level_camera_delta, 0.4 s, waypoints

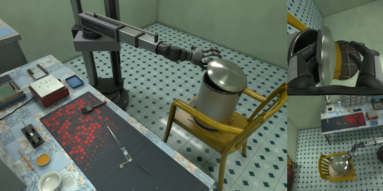R 413 620 976, 98 19 1, 19 -96 -20, 77, tips 18 -47 147, 18 46 147, -18 46 147, -18 -47 147. Camera 1457, 0 68 74, 100 0 0

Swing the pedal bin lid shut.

R477537544486499517499t500500500i500500500m500500500r500500500
